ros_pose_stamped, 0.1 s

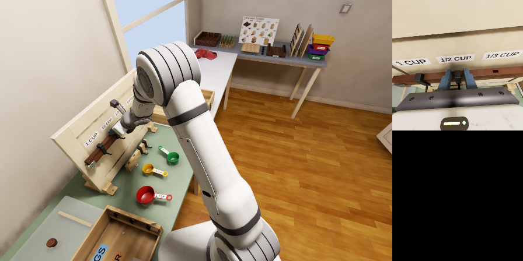R 627 361 271, 41 67 -62, 85 -53 0, 30. Base. Camera 2 130 838, 67 -17 -72, -24 -97 0
pose: {position: {x: 0.6272, y: 0.3614, z: 0.2706}, orientation: {x: -0.785, y: -0.438, z: -0.382, w: 0.213}}
gripper: {position: 0.0299}
base: {forward: 0.0000, left: 0.0000, turn_left: 0.000}

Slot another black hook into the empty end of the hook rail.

pose: {position: {x: 0.6268, y: 0.3617, z: 0.2712}, orientation: {x: -0.785, y: -0.438, z: -0.382, w: 0.212}}
gripper: {position: 0.0357}
base: {forward: 0.0001, left: 0.0000, turn_left: 0.000}
